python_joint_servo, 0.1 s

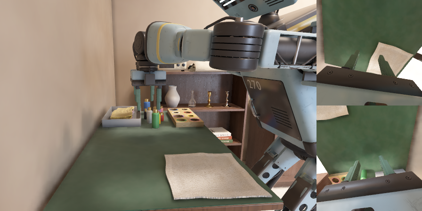R joints 131 19 -107 79 106 -81 -39, 571 -92 192, 1 0 -100, 100 9 1, 55. L joints 117 19 -85 81 -90 95 -23, 557 81 194, 0 -1 -100, -100 -9 0, 56. Torso joints 412. Base. Camera 576 750 338, -8 -98 -21, -100 8 0
right.servo_j([2.285, 0.328, -1.866, 1.372, 1.847, -1.414, -0.673])
right.gripper.move(0.055)
left.servo_j([2.041, 0.340, -1.477, 1.412, -1.569, 1.667, -0.402])
left.gripper.move(0.056)
torso.move(0.412)
base.move(0.000, 0.000, 0.000)

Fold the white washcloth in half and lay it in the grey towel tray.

right.servo_j([2.285, 0.332, -1.866, 1.375, 1.847, -1.413, -0.674])
left.servo_j([2.042, 0.337, -1.478, 1.411, -1.570, 1.667, -0.401])
base.move(-0.004, 0.011, 0.004)
